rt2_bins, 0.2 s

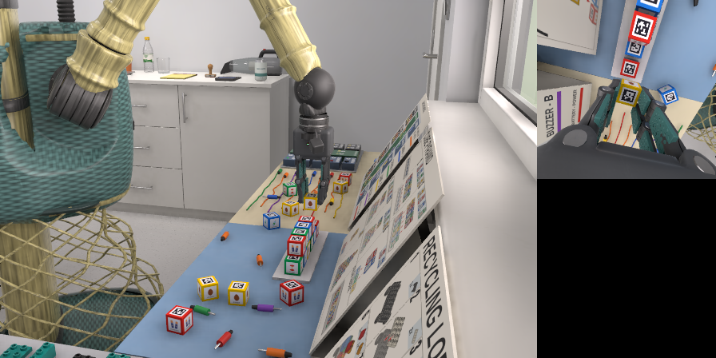R 545 -543 789, 1 0 -100, -83 56 -1, 29. Base. Camera 111 -1584 1168, 29 91 -29, 95 -30 0

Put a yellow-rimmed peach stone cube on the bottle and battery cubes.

0 117 105 142 127 129 133 207 128 128 128
